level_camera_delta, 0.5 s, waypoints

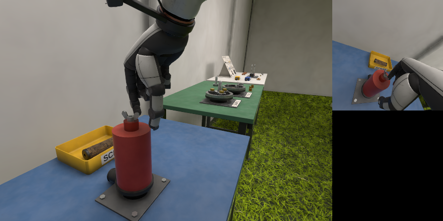R -48 136 387, 0 100 1, -53 -1 85, 41, tips 21 26 176, 20 115 178, 9 62 105, -14 57 94, -30 55 85. Camera 383, 0 31 95, 100 0 0

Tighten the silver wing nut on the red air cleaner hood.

R496501491499499500485t500500500i505472496m500500500r500500500l500501500
